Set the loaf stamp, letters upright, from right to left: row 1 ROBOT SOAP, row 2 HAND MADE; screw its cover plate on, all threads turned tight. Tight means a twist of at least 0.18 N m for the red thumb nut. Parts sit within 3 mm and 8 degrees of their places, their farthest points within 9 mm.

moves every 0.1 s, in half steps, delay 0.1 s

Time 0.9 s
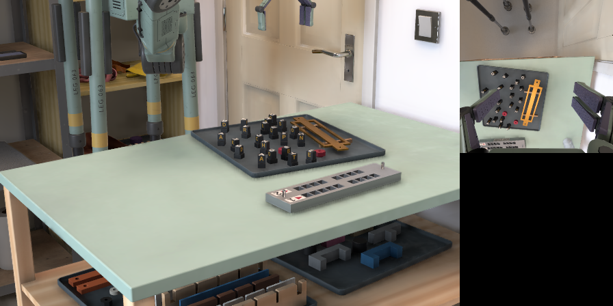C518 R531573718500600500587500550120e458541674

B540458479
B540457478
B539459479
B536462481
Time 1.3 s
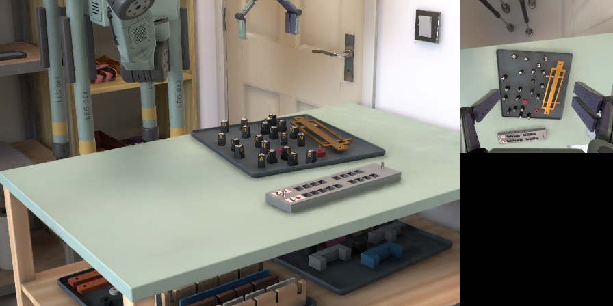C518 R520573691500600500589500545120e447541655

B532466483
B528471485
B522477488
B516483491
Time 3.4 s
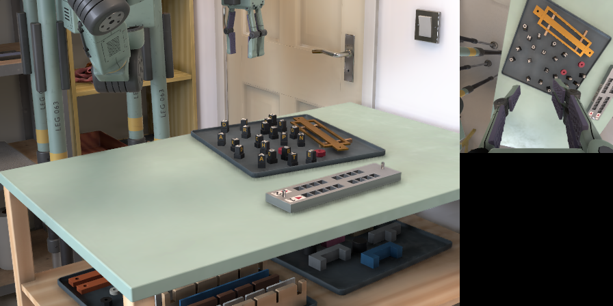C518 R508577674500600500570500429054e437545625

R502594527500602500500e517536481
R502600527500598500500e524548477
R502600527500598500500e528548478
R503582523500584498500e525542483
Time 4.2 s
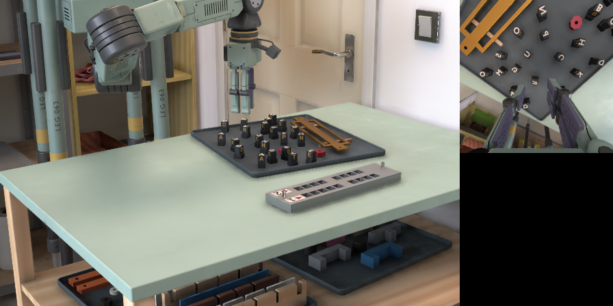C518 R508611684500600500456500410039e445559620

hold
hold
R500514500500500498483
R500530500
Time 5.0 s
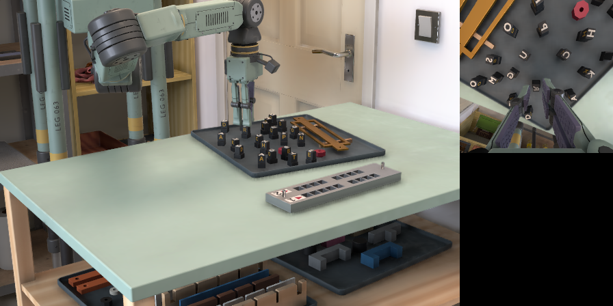C518 R508620684500600500450500413022e446561619

R500512500
R500508500
hold
hold
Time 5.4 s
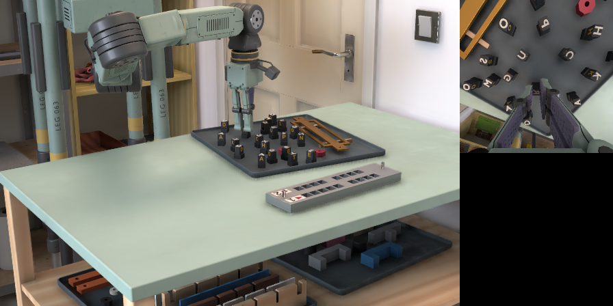C518 R509622684500600500450500413012e446561619

R500488500500500500495
R500470500500500500504
R501446496500498500500
R502434490500496500500
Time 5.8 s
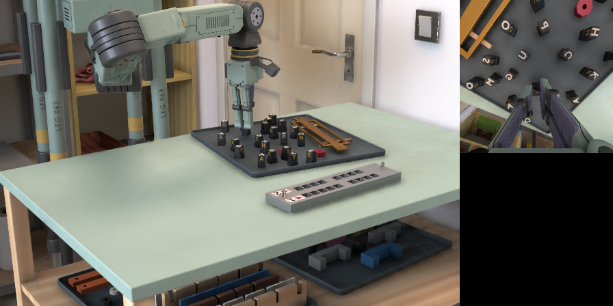C518 R509620684500600500450500413012e446560619

R508446467500490500500e486502497
R514464442500482500500
R522486408500472502500
R528496381500464500500
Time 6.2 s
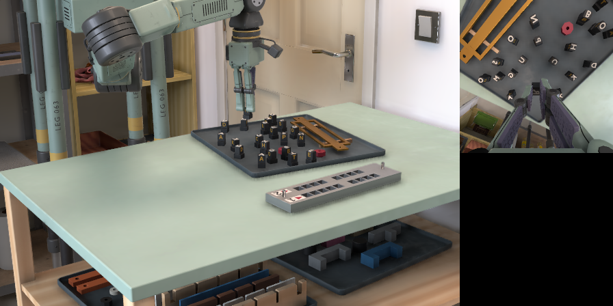C518 R510609678501600500457501410012e442560618

R531502368500460500500e465528490
R532502362498458500500e470512495
R535500358496456499500e484504498
R533500360498458500500e491492502
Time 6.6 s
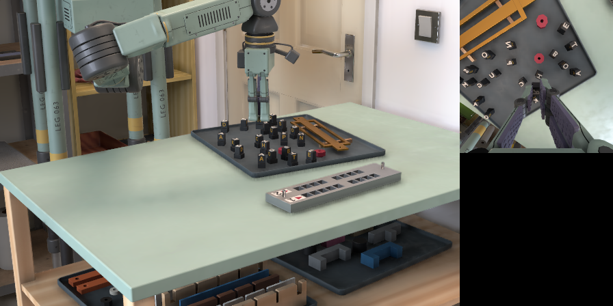C518 R517608652500600501483501401012e436567616

R533502360498458500500
R533502358497456497500
R535506360497456497500e525512498
R534508362498458500500e532492505
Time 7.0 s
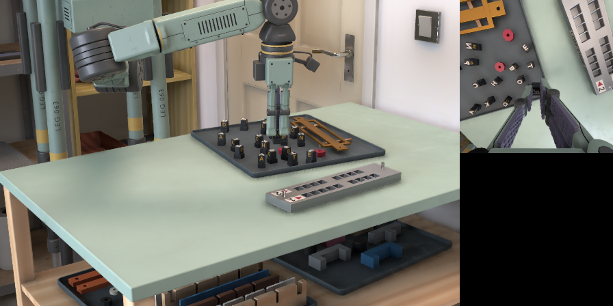C518 R525608619500600502518502402012e438569615

R535510360498458500500
R533510368496460499500
R527512387496464499500
R521508410496472499500
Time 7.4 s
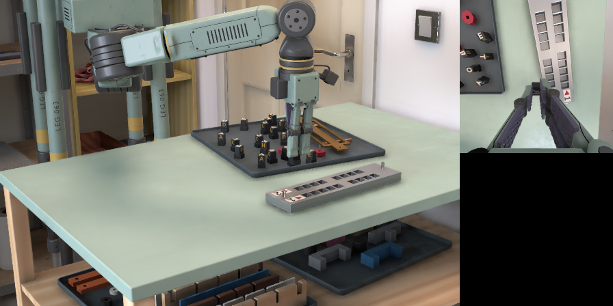C518 R532610591499600502546502411012e450569617

R517506438497480497500
R514504460496488499500
R508502481496494499500
R503498495498498500500
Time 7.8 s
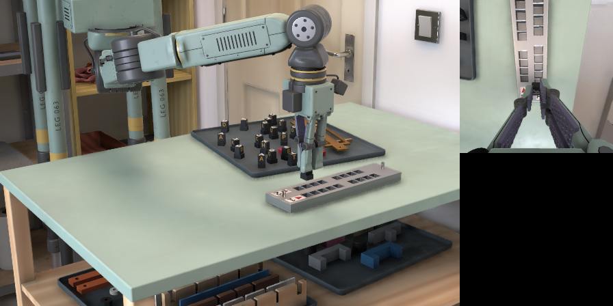C518 R535612579500600501557501418012e457570618

hold
hold
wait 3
R501500502
hold
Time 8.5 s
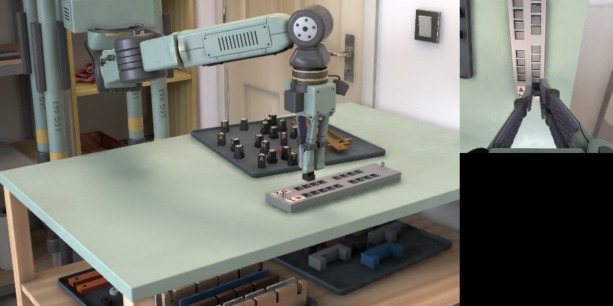C518 R536611579500600500557500418012e456570618

hold
hold
R499506498
R495512497
R495518497
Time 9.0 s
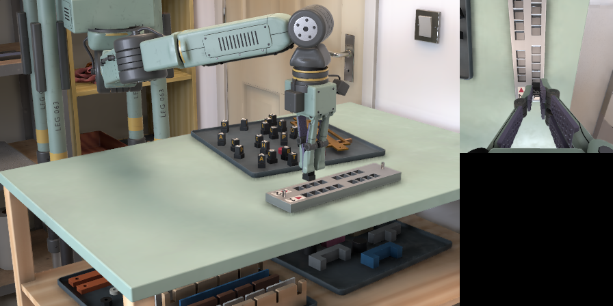C518 R536612579500600500557500418012e456571618

R496518499
R498522500
R500526500
R500524500
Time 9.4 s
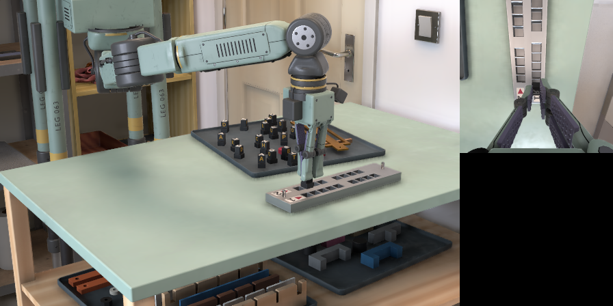C518 R535616579500600500557500418012e455573617

R500520500
R500516498
R500516500
R500512500
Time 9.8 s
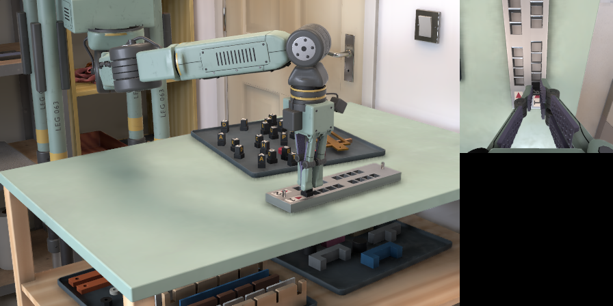C518 R535620579500600500557500418012e454575616

R500506500
hold
hold
R500504500500500500511
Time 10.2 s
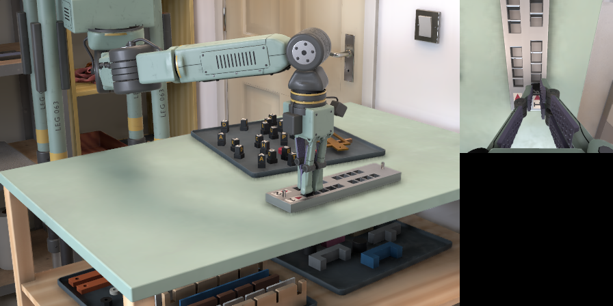C518 R535621579500600500557500418012e454575616

hold
hold
hold
R500492500
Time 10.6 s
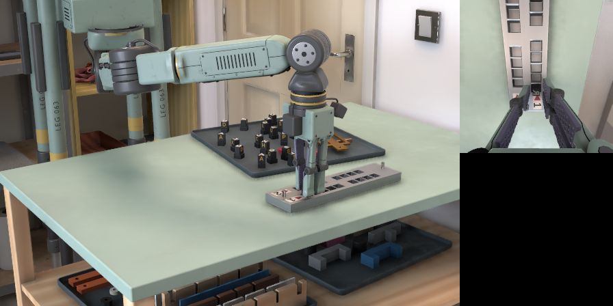C518 R535622579500600500557500418023e454575616

R500480500
R501466506500502500500
R502456519500508500500
R502462546500520500500
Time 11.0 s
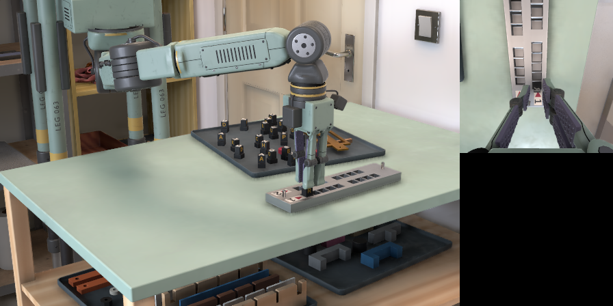C518 R535616581500600500555500417023e454572617

R503478577500534500500
R505492608500548500500
R505498628502558500500
R505500643502564500500
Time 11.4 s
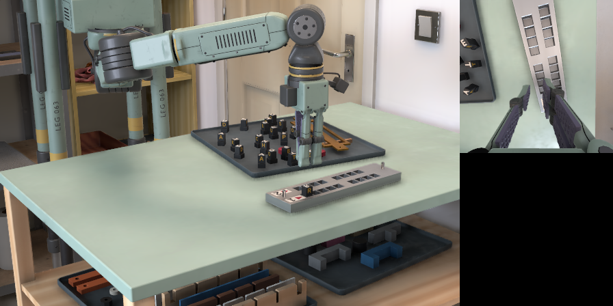C518 R536613598500600499532499405023e449570616

R507500645502566500500
R506500649502566500500
R506500649502566500500
R506500649502568500500
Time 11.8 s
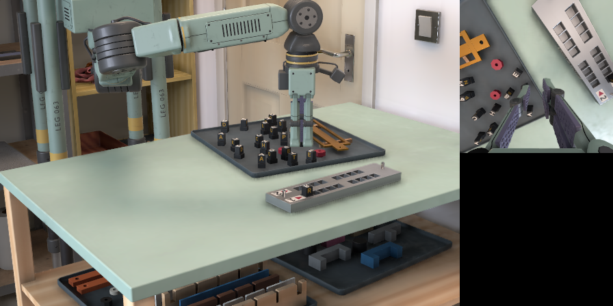C518 R536613628500600499485499401023e447565617

R507504645502566500500e534484512
R507508645502566499500e547498511
R507510643502564500500e557506511
R506510631502560500500e562508515
